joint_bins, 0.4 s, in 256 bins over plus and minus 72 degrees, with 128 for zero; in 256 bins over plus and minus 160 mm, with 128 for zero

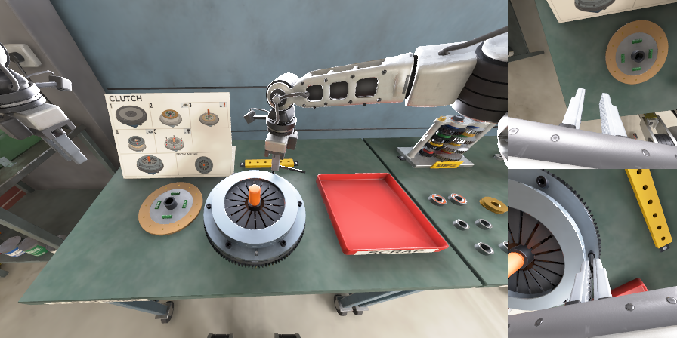R joints 104 18 -113 85 -74 74 -12, 481 -64 145, 0 -1 -100, 96 -29 0, 5. L joints 78 72 -62 95 -92 108 1, 419 419 233, 0 0 -100, -34 -94 0, 24. Torso joints 464. Base. Head 0 45. Camera 121 0 490, 71 0 -71, 0 -100 0

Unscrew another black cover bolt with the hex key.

127 129 129 129 127 127 122 1 128 128 128 128 128 128 128 55 128 128 128 128 128 128
